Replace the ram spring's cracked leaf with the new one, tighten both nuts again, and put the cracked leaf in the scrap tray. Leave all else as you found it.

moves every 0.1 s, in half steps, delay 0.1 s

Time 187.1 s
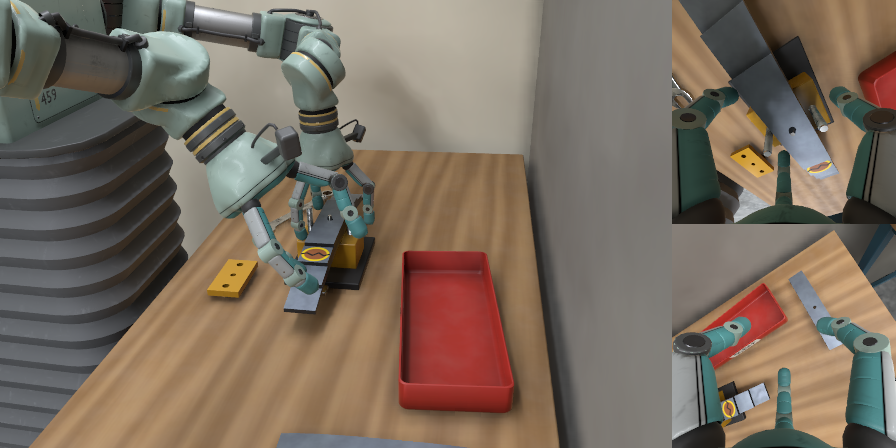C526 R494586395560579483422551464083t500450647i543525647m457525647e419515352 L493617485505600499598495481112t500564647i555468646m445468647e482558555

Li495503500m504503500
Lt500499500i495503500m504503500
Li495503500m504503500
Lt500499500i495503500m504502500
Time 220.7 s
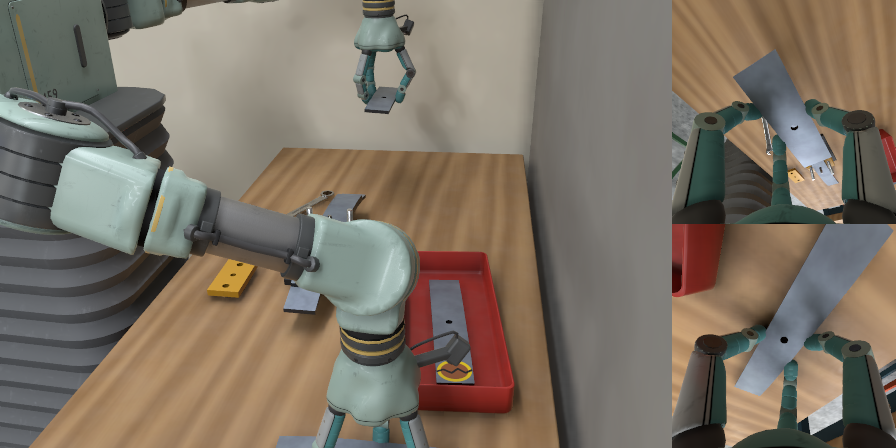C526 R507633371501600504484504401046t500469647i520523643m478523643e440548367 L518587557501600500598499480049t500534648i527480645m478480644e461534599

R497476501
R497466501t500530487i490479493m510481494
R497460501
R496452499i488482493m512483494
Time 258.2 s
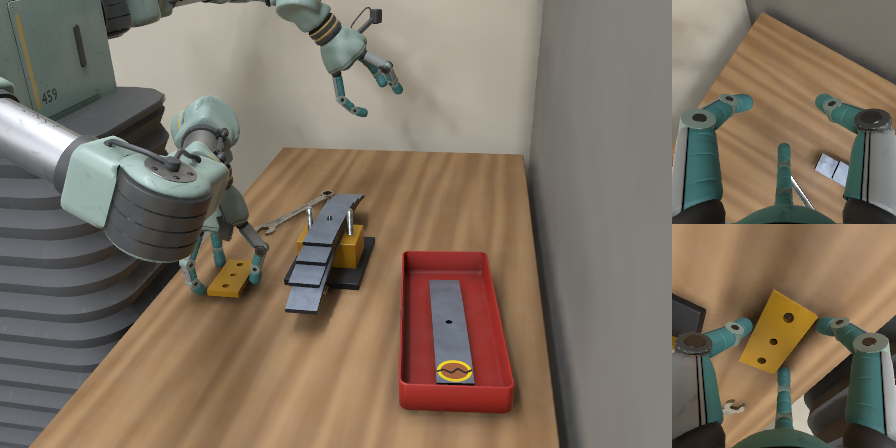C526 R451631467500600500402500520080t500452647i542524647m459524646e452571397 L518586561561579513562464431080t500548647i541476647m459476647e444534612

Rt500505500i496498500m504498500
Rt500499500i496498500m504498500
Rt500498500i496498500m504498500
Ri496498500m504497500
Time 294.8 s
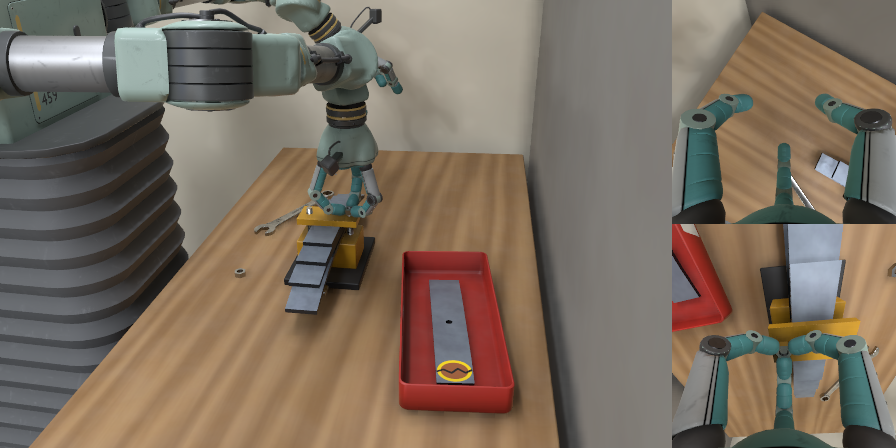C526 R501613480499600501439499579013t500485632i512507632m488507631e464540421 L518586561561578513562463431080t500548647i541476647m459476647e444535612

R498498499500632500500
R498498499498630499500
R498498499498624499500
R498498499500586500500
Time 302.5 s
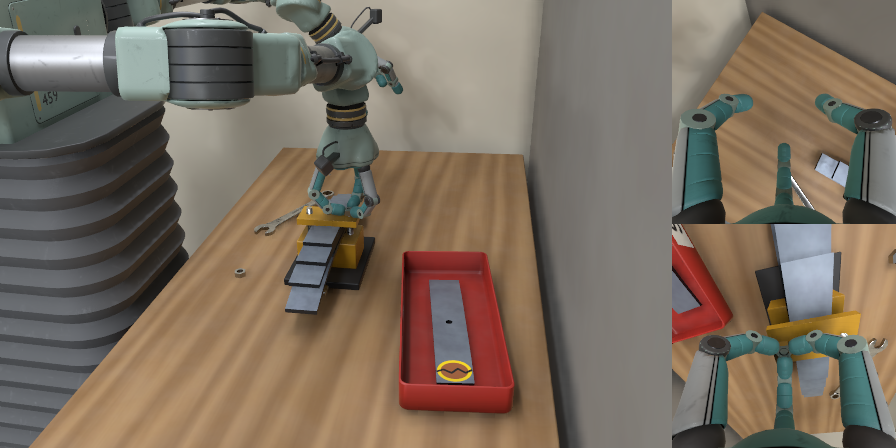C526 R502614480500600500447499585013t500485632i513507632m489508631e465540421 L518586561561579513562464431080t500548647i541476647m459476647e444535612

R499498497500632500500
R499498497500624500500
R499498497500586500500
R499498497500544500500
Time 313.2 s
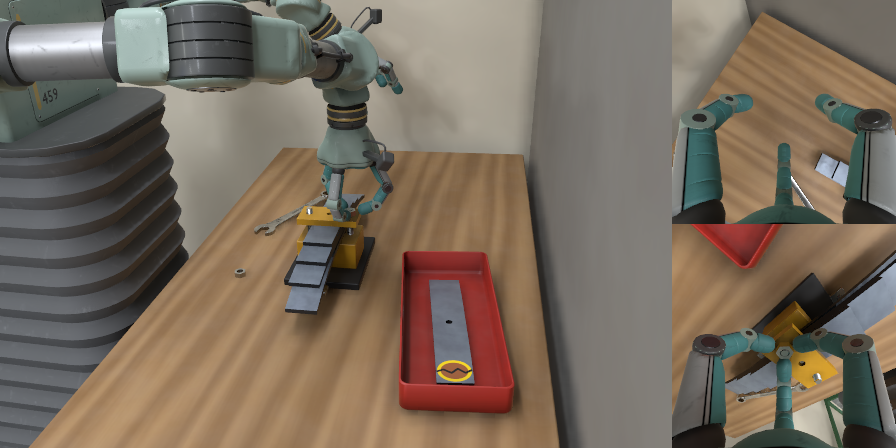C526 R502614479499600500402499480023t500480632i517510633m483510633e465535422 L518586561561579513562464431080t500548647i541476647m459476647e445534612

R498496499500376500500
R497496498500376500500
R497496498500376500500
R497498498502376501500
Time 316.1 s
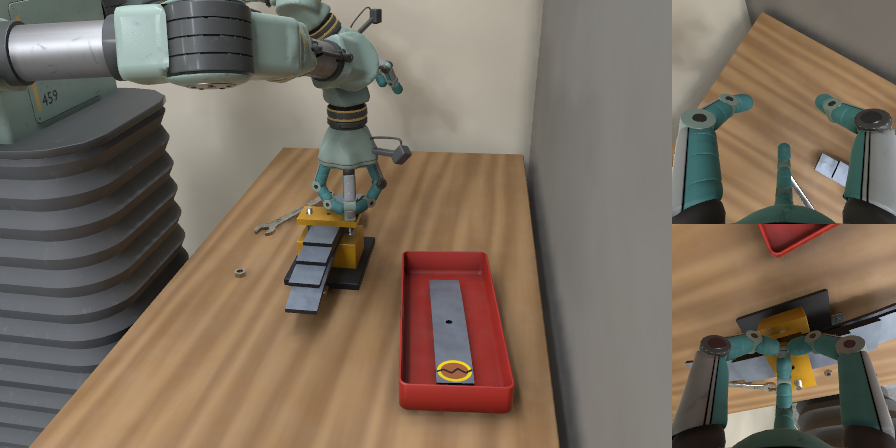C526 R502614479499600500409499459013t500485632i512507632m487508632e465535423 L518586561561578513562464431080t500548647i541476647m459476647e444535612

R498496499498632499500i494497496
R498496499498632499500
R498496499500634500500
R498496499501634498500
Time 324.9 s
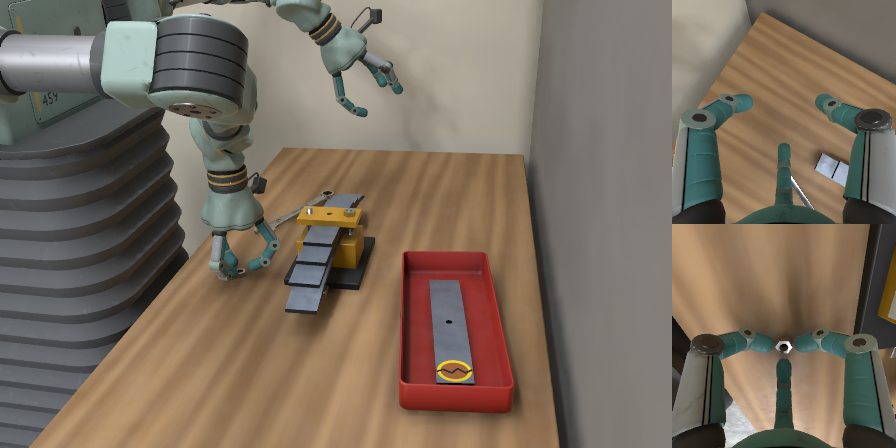C526 R456634473500600501562500421026t500479632i518511632m482510632e464539413 L518586561561579513562464431080t500548647i541476647m459476647e444535612

R498508499
R498508499
R498508499
R497508498
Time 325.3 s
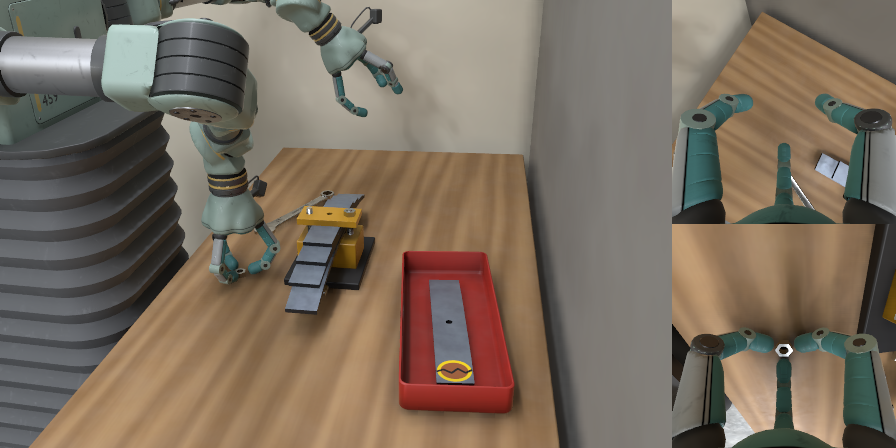C526 R456636473500600501562500421026t500479632i518511632m482510632e464541413 L518586561561579513562464431080t500548647i541476647m459476647e445535612

R497510498
R497498498
Rt500499501m499500501
hold
R498498499i500500501
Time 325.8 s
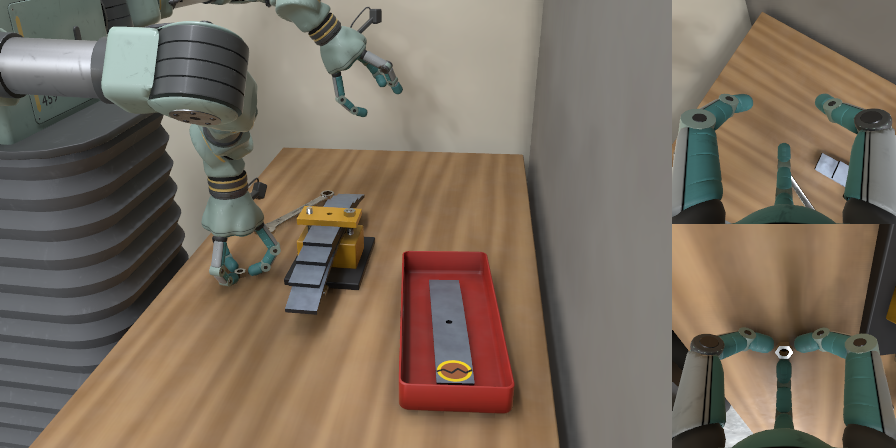C526 R456637473500600501562500421026t500479632i518511632m482510632e464541413 L518586561561579513562464431080t500548647i541476647m459476647e445535612

hold
Rm500501501
Rt500503501i498499501m503499501
Rt500505500i496498500m504498500
Rt500505500i496497500m504498500
Rt500505500i495497500m505497500
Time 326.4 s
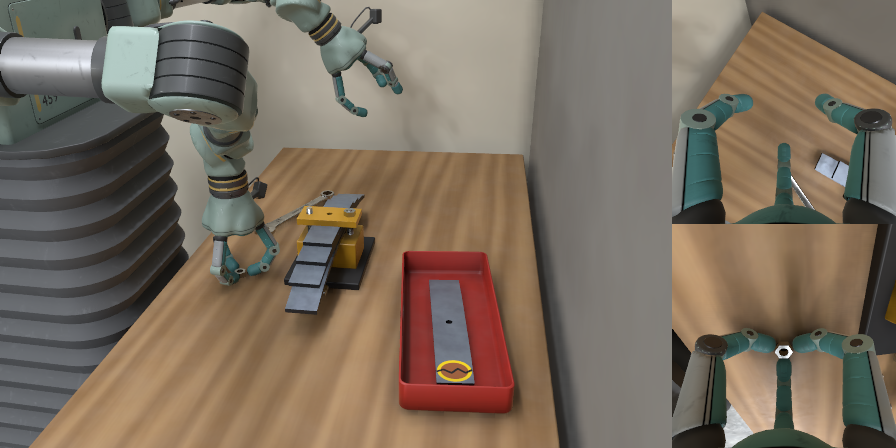C526 R456637473500600501562500421021t500482633i516509633m484509633e464541413 L518586561561578513562464431080t500548647i541476647m459476647e445535612

Rt500504500
Rt500500499i499499499m501499499
Rt500501498i497498497m503498497
Rt500503497i494497495m505497495
Rt500504497i493497496m506497496
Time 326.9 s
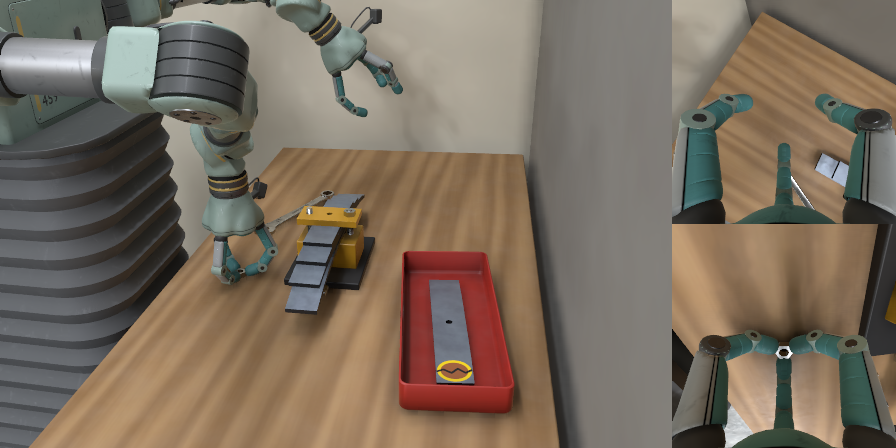C526 R456637473500600501562500421015t500484632i513507632m487507632e464541413 L518586561561579513562464431080t500548647i541476647m459476647e445535612

R497494498t500504498m506497497
R497488498i494497497
R498482499
R498478499
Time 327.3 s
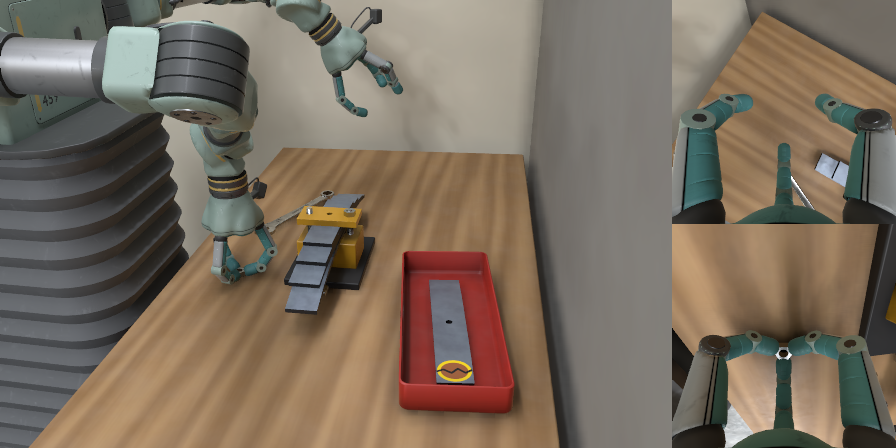C526 R456636473500600501562500421013t500485631i512507631m487507631e464541413 L518586561560579513562464431080t500548647i541476647m459476647e445535612

R498472499
R497470498
R496476499
hold
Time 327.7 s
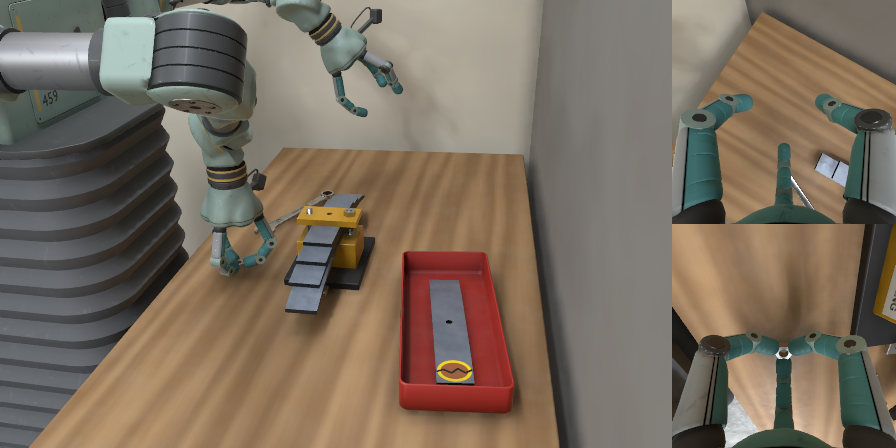C526 R456632473500600501562500421013t500485631i512507632m487507631e464537413 L518586561561579513562464431080t500548647i541476647m459476647e444535612

R498494499
hold
hold
R497482498
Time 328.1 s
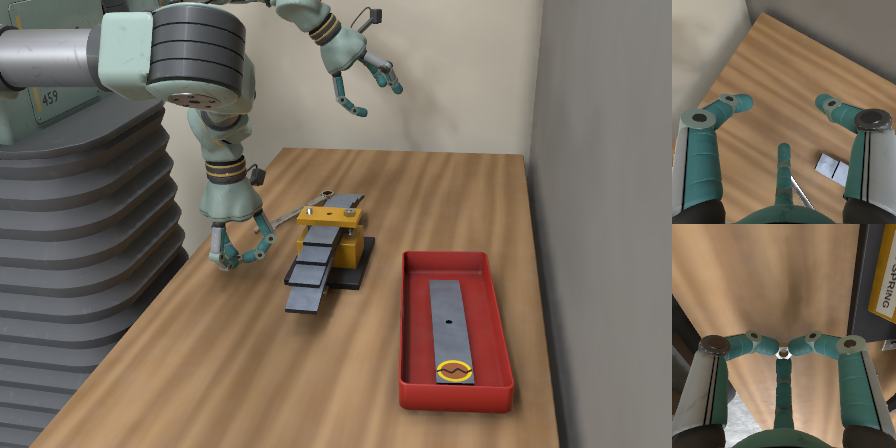C526 R456631473500600501562500421013t500485631i512507632m487507631e463536413 L518586561561579513562464431080t500548647i541476647m459476647e444535612

R497466498
R497442498
R498424499500498500500
R504408501500494500500
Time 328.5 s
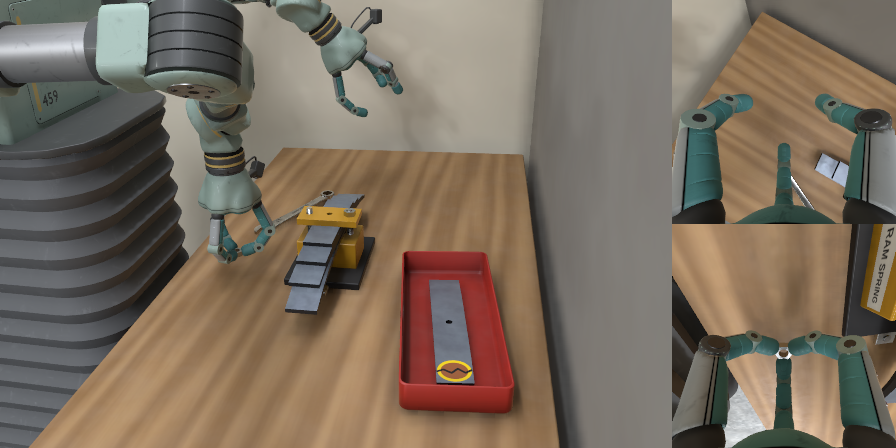C526 R456626473500600501562500421013t500485631i512507632m487507631e463533412 L518586561560579513562464431080t500548647i541476647m459476647e444535612

R509402504500486500500
R525416509500470500500
R542438513498450499500
R560466518498430499500
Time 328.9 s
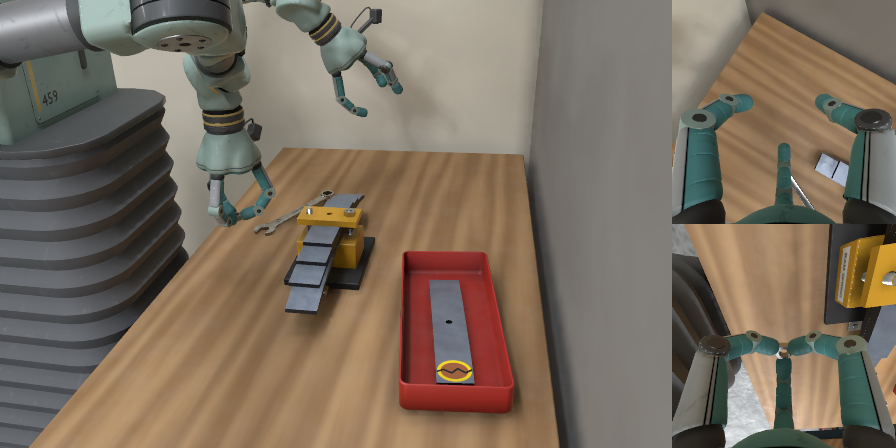C526 R458610474500600501568500427013t500485631i512507632m487507631e461520411 L518586561561578513562464431080t500548647i541476647m459476647e444535612

R571484523498418499500
R577496524500410500500
R577498524500408500500
R573498524500412500500
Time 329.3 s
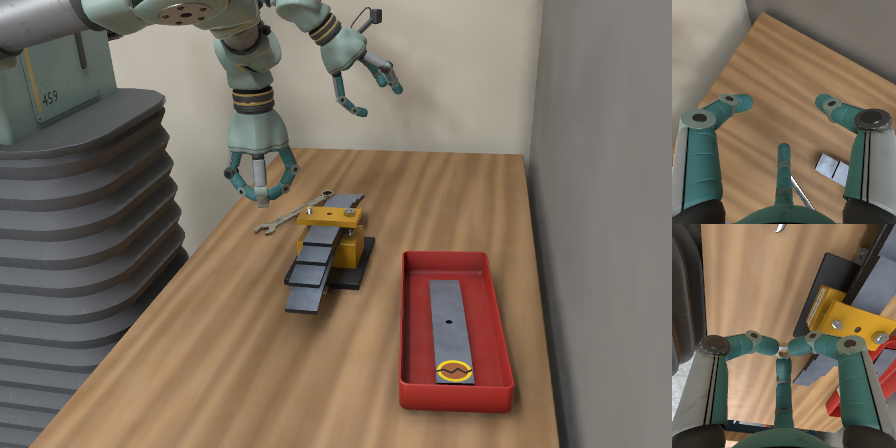C526 R470606478500600500594500465013t500485631i512507632m487507631e461515416 L518587561560579513562464431080t500548647i541476647m459476647e445535612

R565498521500420500500i495496497
R551502514498438499500
R537506510498454499500
R518510505501474498500
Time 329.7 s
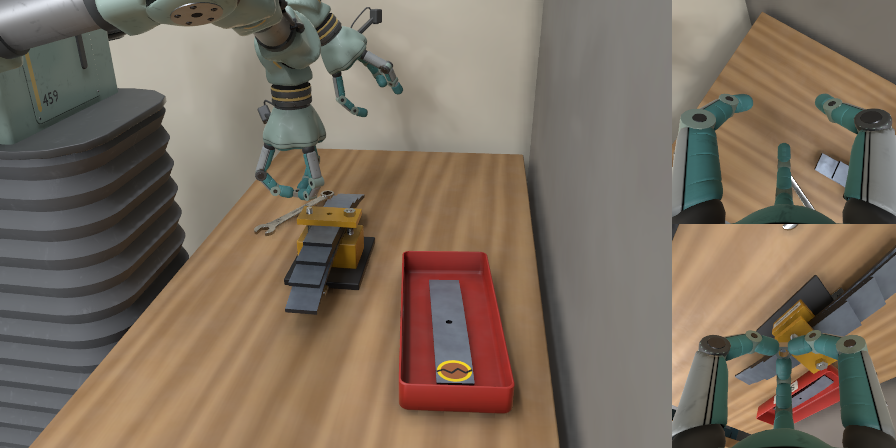C526 R483606482500600500599500513013t500485632i512506632m488507631e462517422 L518586561560579513562464431080t500548647i541476647m459476647e445535612

R506510502501488498500
R498508499
hold
hold
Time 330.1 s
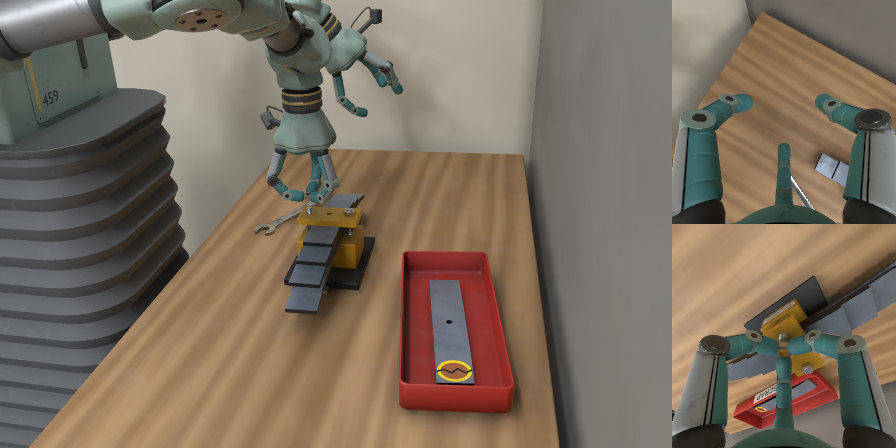C526 R486608483500600500597500525013t500485632i513506632m488507631e463518423 L518586561561579513562464431080t500548647i541476647m459476647e445535612

hold
R498506499
R498512499502500501500
R498514499
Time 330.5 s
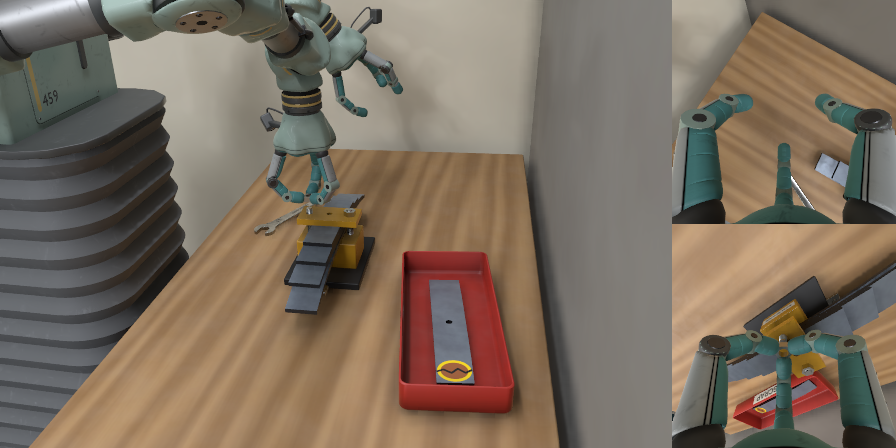C526 R486609483501600500597500525013t500485632i513506632m488507631e463519423 L518586561561578513562463431080t500548647i541476647m459476647e445535612

R498508499
R498502499500500500500
Ri494497496m505496497
hold
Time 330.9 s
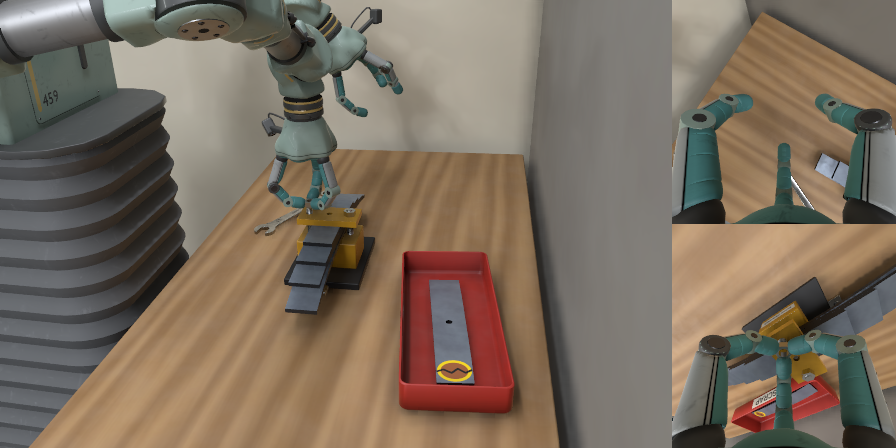C526 R486611483500600500597500525013t500485632i513506632m488507631e463521423 L518586561560579513562464431080t500548647i541476647m459476647e445535612

hold
R497498498
R497500498
R497502498
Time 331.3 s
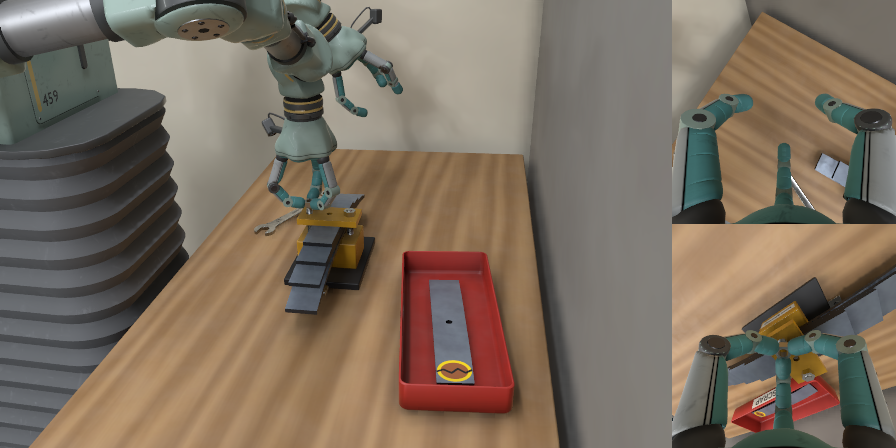C526 R486611483500600500597500525012t500485632i512506632m487506632e463521424 L518586561561579513562464431080t500548647i541476647m459476647e445535612

R497504498498500499500
R497504498
R497504498
R497504498
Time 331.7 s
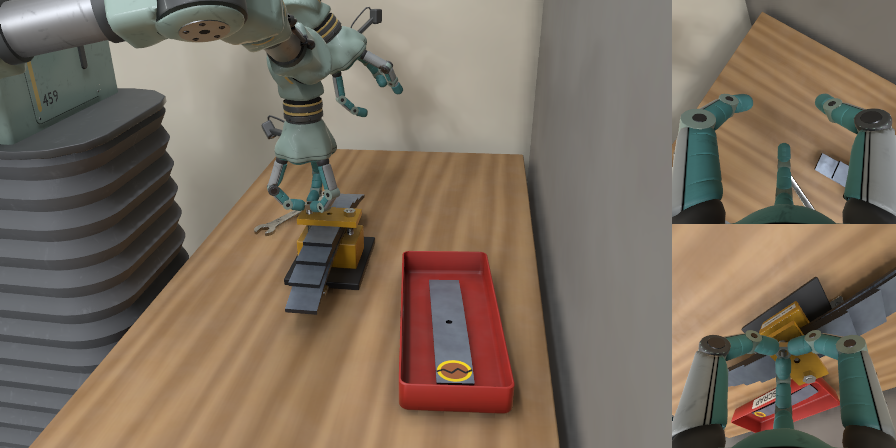C526 R486612483500600499597500525012t500485632i512506632m487506632e463521424 L518586561561579513562464431080t500548647i541476647m459476647e445535612

R497504498
R498504499
R498504499
R498498499
hold
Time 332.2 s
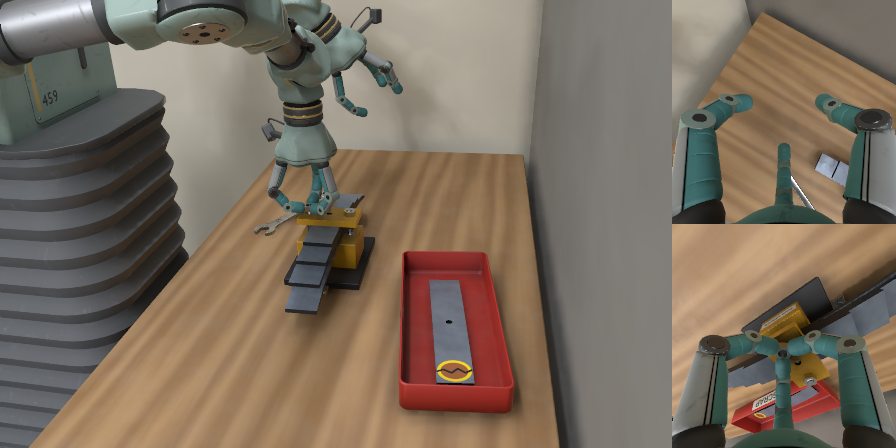C526 R486613483500600499597500525012t500485631i512506631m487506631e463522424 L518586561561578513562463431080t500548647i541476647m459476647e445535612

hold
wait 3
R498498499500506500500
R498498499500542500500
R498498499500584500500
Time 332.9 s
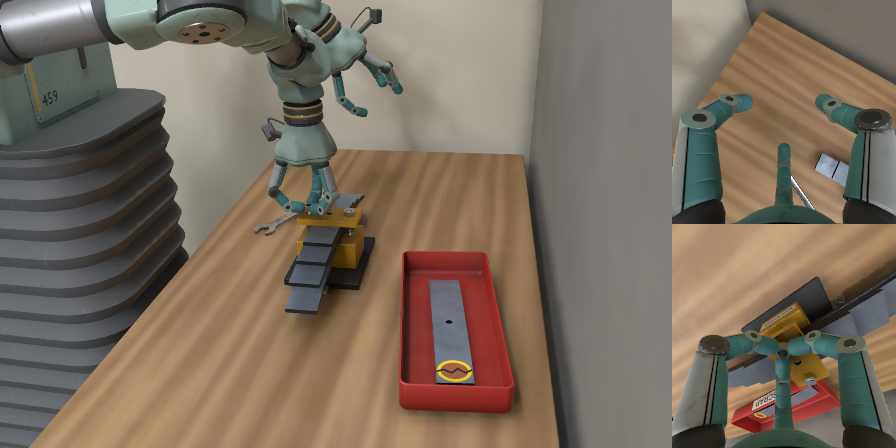C526 R486613483500600499597500524012t500485632i512506631m487506631e463522424 L518586561561579513562464431080t500548647i541476647m459476647e445535612

R498498499500616500500
R497498498500626500500i495497498
R497498501501628498500
R497498501501628498500
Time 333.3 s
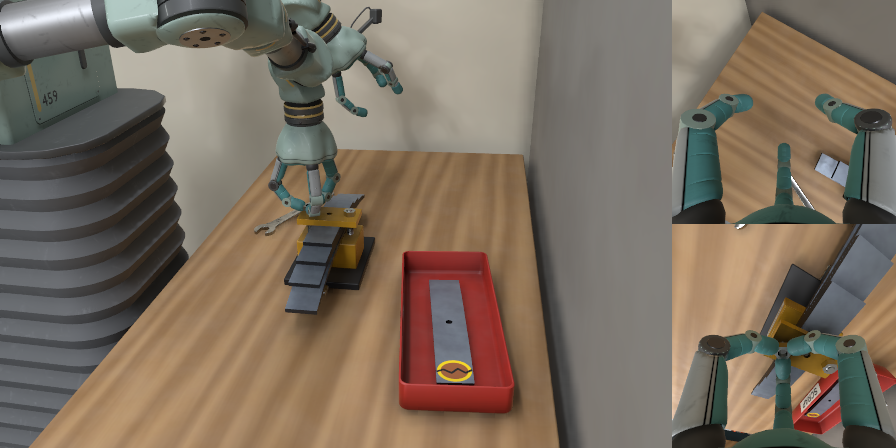C526 R486613483499600499594500465012t500485632i512506631m487506632e464523424 L518586561561578513562464431080t500548647i541476647m459476647e445535612

R497498501500628500500
R497498501500628500500
R497500501500628500500
R497498501500626500500
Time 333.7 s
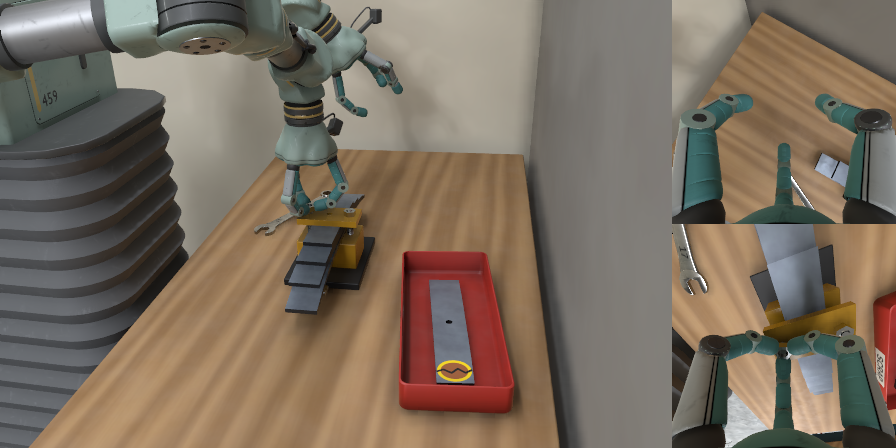C526 R486613483499600500542500409012t500485632i512506632m487507632e464525422 L518586561561578513562464431080t500548647i541476647m459476647e444535612

R497498501500626500500
R497498501500628500500
R497500501500628500500
R497500501500628500500
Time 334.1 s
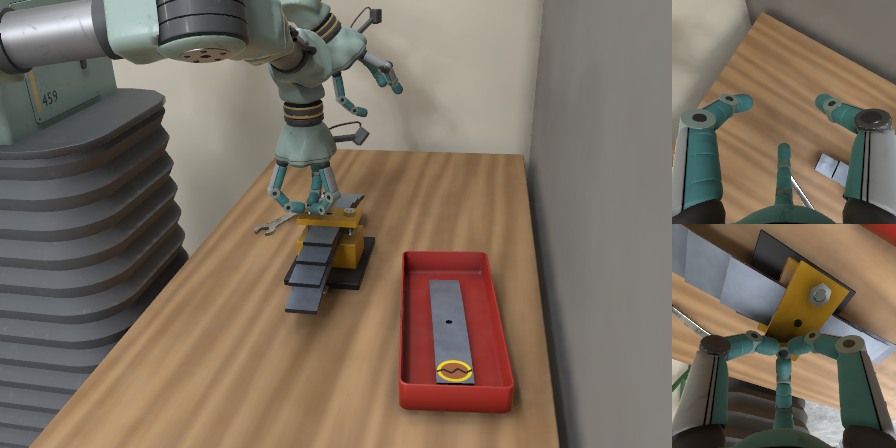C526 R485613483499600500466500406012t500485632i512506632m487507632e464527421 L518586561561578513562464431080t500548647i541476647m459476647e444535612

R500498500500628500500
R500498500500628500500
R500498500498628499500
R499498502498628499500
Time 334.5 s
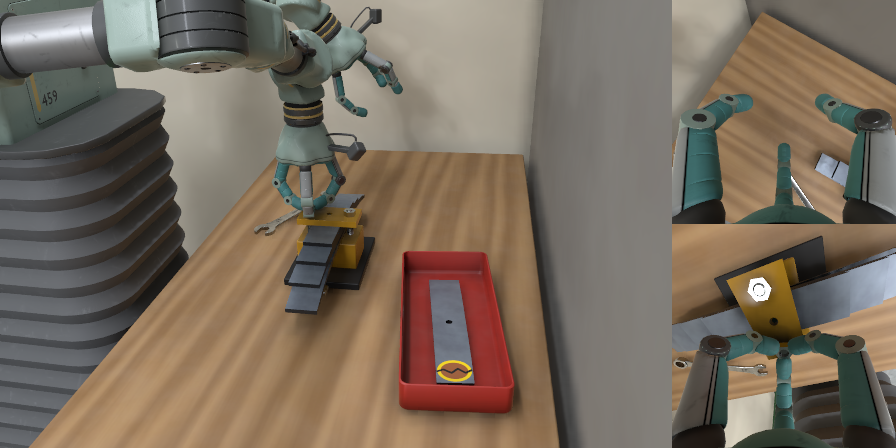C526 R485613483499600500409500458012t500486631i512506632m487507632e464530420 L518586561561578513562464431080t500548647i541476647m459476647e444535612

R498500499498628499500
R498500499501628498500
R498498499501628498500
R500498500500628500500
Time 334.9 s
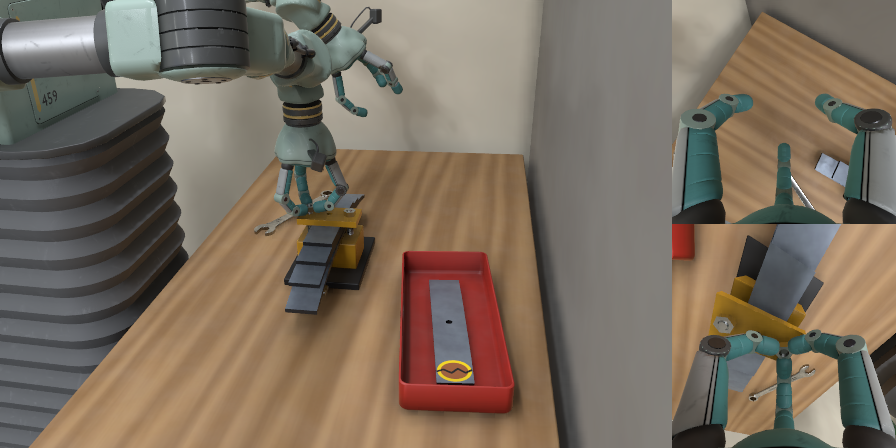C526 R485613483500600500406500534012t500486632i513506632m488507632e464533419 L518586561561578513562464431080t500548647i541476647m459476647e444535612

R498498499500628500500i493497496m505495496
R498500499500628500500
R498500499500628500500
R498498499500620500500
